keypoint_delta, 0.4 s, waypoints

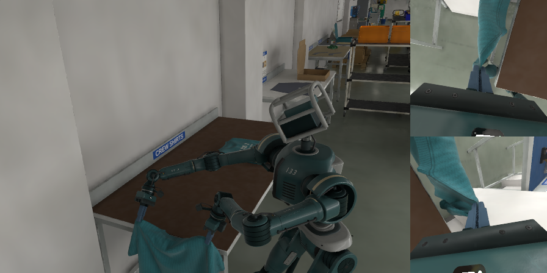R -348 935 1362, -29 75 -59, -34 -66 -67, 3. L -31 944 1201, -34 94 0, 44 16 88, 3. Base. Camera 1829, -2 37 93, 100 5 0

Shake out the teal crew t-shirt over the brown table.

R521500516499497498502503504 L509499523502501504498500496 B500500500
